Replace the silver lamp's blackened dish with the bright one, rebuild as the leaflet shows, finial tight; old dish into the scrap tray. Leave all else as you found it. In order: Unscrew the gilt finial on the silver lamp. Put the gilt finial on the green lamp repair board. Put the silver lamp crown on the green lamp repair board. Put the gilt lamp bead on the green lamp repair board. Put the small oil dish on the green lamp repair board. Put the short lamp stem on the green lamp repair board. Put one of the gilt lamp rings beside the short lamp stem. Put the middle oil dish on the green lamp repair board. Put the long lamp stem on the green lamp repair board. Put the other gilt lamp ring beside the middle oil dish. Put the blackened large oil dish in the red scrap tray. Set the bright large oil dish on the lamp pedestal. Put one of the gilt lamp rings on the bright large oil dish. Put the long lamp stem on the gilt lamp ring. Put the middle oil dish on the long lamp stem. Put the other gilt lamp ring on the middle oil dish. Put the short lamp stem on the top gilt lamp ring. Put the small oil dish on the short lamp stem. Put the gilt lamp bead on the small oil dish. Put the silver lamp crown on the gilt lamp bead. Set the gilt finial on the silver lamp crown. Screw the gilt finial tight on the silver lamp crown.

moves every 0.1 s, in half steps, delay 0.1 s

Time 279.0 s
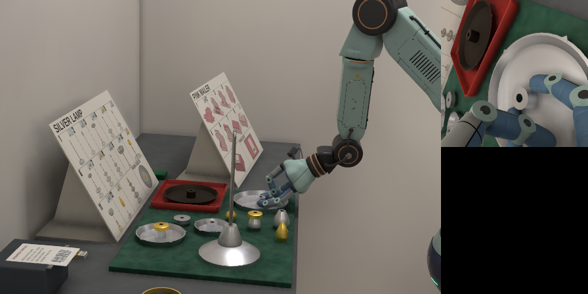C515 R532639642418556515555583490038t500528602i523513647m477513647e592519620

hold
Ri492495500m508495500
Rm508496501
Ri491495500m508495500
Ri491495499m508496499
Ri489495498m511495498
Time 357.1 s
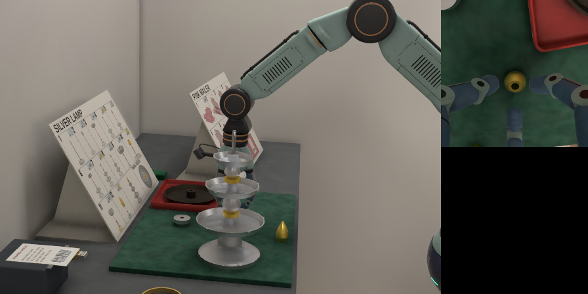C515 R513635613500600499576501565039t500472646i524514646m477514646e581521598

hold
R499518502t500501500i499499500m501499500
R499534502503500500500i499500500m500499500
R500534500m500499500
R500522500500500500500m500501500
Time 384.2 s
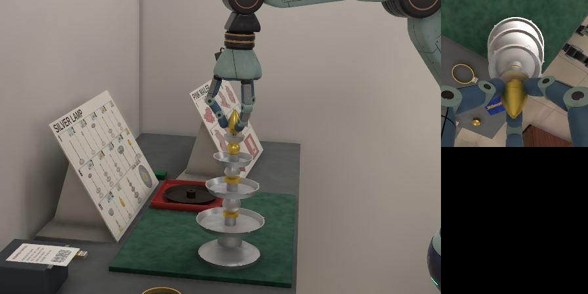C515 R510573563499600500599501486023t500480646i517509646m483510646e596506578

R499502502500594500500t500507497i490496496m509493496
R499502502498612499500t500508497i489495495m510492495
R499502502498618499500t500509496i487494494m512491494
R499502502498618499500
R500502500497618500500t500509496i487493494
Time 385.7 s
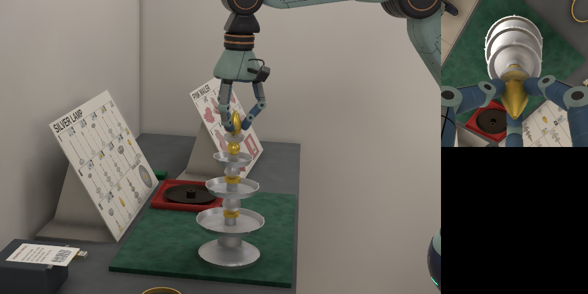C515 R510573563500600500401500512022t500481646i517509646m484510646e596507578

R500502500497616500500
R499502502498616499500
R500502500500618500500i486495494
R500502500500618500500
R500502500499620502500
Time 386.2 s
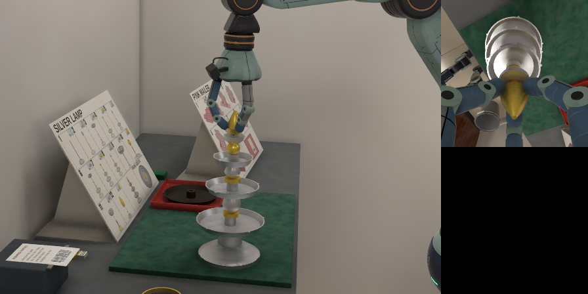C515 R510574563500600500466500594023t500480646i517509646m483509646e596507578

R499502502497618500500
R500502500497616500500
R500502500500618500500
R500502500500616500500
R500502500499608502500
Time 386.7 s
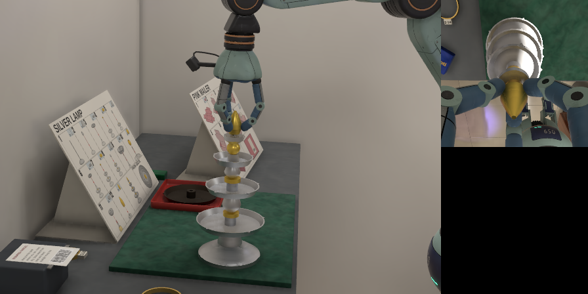C515 R510574564500600500569500572022t500480646i516509646m483509646e596507578

R499502502499568502500
R499502502500524500500
hold
hold
R500502500500496500500t500505498i494497497m507496497
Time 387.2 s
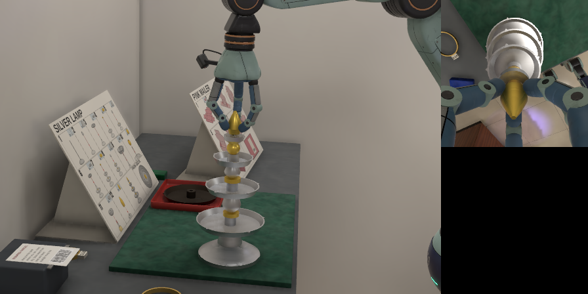C515 R510574564500600500592500538022t500480646i516510646m483509646e596507578

Rt500499500i500499500m501500500
R500502500500494500500t500498500i502501500m498501500
R500502500500486500500t500496500i503502500m497502500
R500502500500450500500i503502500m497502500
R500502500500412500500
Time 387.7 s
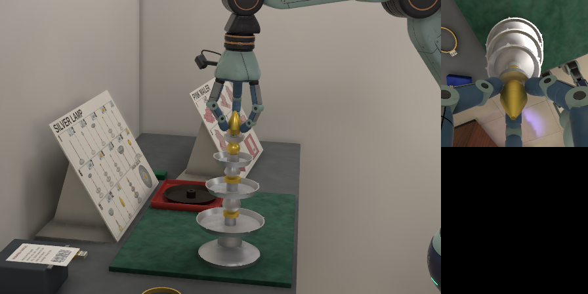C515 R510574564500600500588500548028t500477646i519511646m480510646e596507578

R500500500502394501500i503501500m498502500
R500500500503392500500t500499500i502501500
R498498499503390500500
R498500499500390500500
R500500500500388500500i501501500
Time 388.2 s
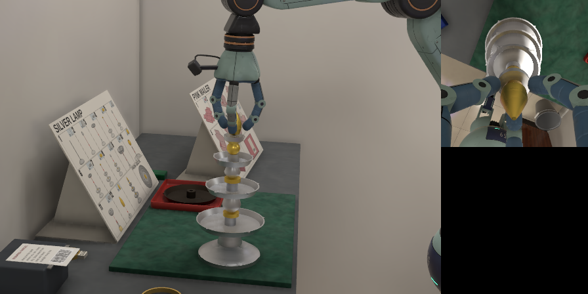C515 R510574563500600500508500600034t500475646i522512646m478512646e596507578

R500500503502390501500t500499500
R500500500503392500500
R500500500501392498500
R500500500501390498500
R500500500502392501500
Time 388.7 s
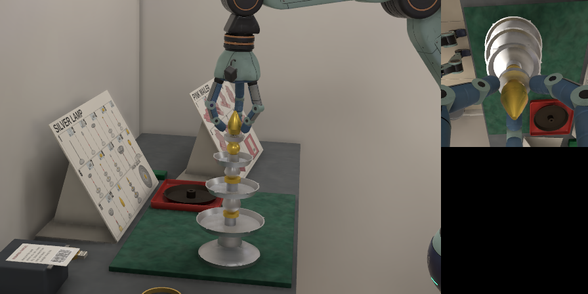C515 R510574564500600500418500558035t500474646i522513646m478512646e596507578

R500500500502390501500
R500500500501390498500
R500500500501388498500
R500500500500392500500
R500500500502390501500
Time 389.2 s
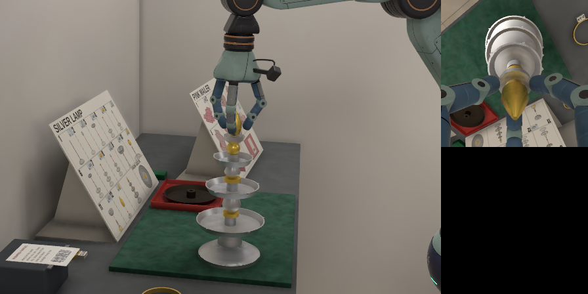C515 R510574564500600500409500458036t500474646i522513646m478512646e596507578

R500500500502390501500
R500500500503390500500
R500500500503390500500
R500500500501390498500
R500500500500392500500
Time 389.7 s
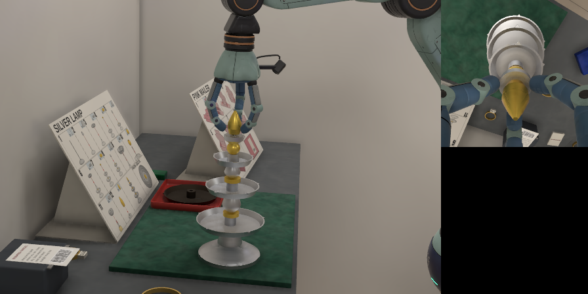C515 R510574564500600500489500401036t500474646i522513646m478512646e596507578

R500500500502390501500
R500500500502392501500
R500500500503390500500
R500500500503390500500
R500500500500388500500
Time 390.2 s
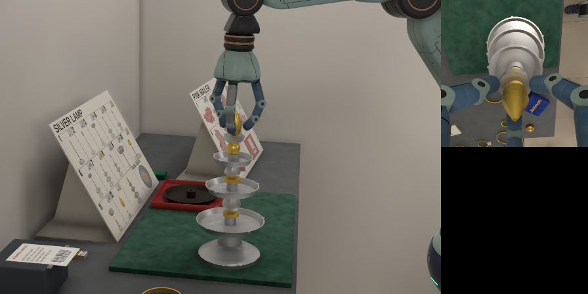C515 R510574564500600500580500440036t500474646i522513646m478512646e596507578

R500500500500398500500
R500500500502436501500
hold
R500500500500498500500
hold
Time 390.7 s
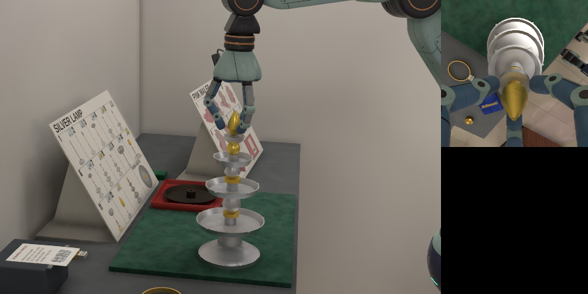C515 R510574564500600500600500495036t500474646i522513646m478512646e596507578

Rt500504500i497498500m504498500
hold
Ri497498500m504498500
Rt500504500i496498500m504498500
Rt500503501m500501500
Rt500503501i496498501m499500500
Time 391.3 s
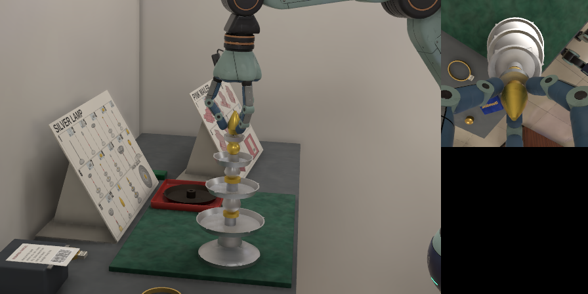C515 R510574564500600500600500495026t500479646i518511646m481511647e596507578

Rt500499500i500499500m501499499
Rt500503498i495497498m508495497
Rt500507496i491495495m512493495
Ri491495495
R500500500500506500500
R500500500500546500500
R500500500500588500500
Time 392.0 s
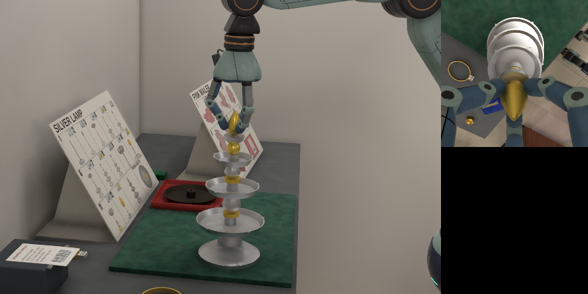C515 R510574564500600500600500493023t500481646i517510646m482510646e596507578

R500500500498608499500t500507497i490495495m510494495
R500500500497610500500t500508497i489494495m512493495
R499500502499608502500t500509497i487494494m513492494
R500500500500610500500t500509496m513491493
R500500500498612499500
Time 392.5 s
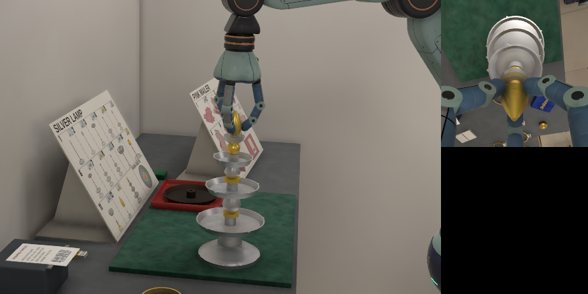C515 R510574564499600500553500415023t500481646i517509646m483511646e596506578

R499500502498612499500
R500500500498612499500
R500500500499610502500
R499500502499610502500
R500500500498610499500
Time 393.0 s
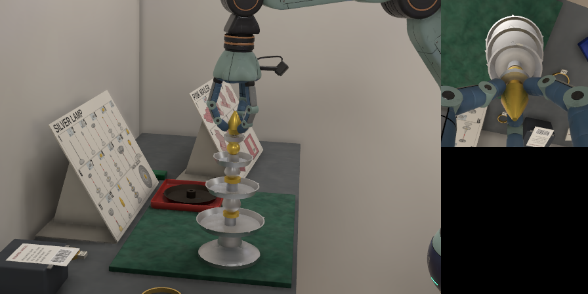C515 R510574563500600500454500411023t500481646i517509646m484510646e596507578

R499500502498610499500
R499500502497612500500
R500500500499612502500
R500500500500612500500i486495493m511491493
R499500502498610499500
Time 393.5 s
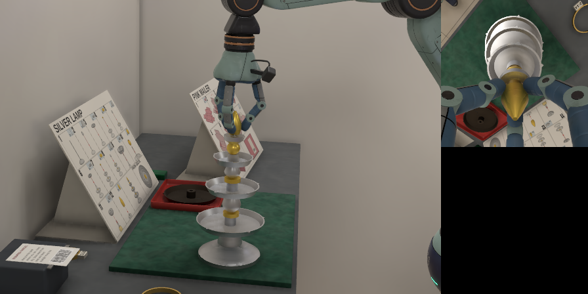C515 R510574563500600500400500496023t500481646i518509646m484510646e596507578

R499500502497612500500
R500500500499610502500
R500500500500608500500
R499500502500612500500
R499500502499610502500
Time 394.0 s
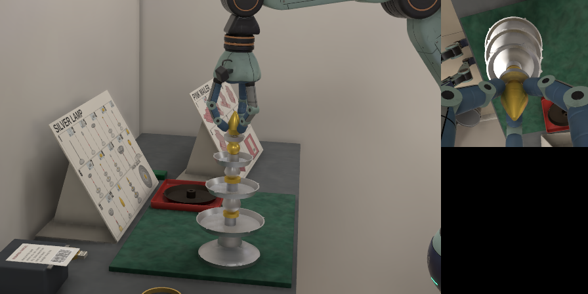C515 R510574563500600500446500584023t500481646i517509646m483510646e595507578

R500500500499610502500
R500500500497610500500
R500500500497610500500
R500500500500610500500
R500500500500610500500
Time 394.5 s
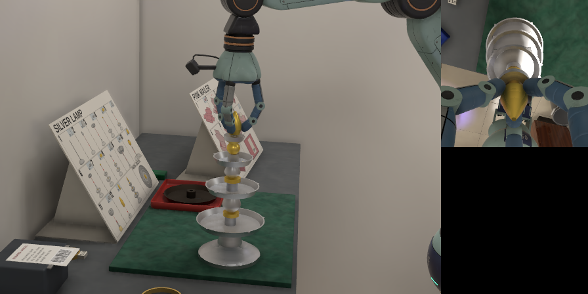C515 R510574563500600500545500589023t500481646i517509646m483509646e596507578

R500500500500604500500
R500500500500564500500
hold
hold
hold
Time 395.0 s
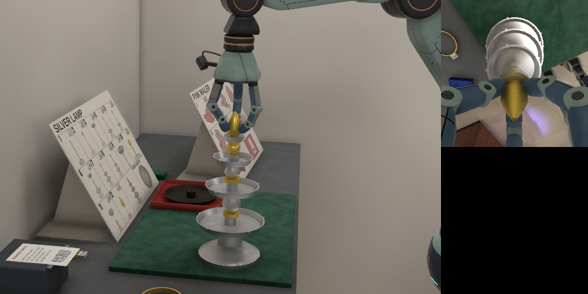C515 R510574563500600500592500539023t500481646i517509646m483509646e596507578

R500500500500498500500t500505498i494497497m506495497
R500500500500496500500t500499500i500499500m501500500
R500500500500496500500t500498500i502501500m498501500
R500500500500488500500t500496500i503502500m497502500
R500500500500452500500
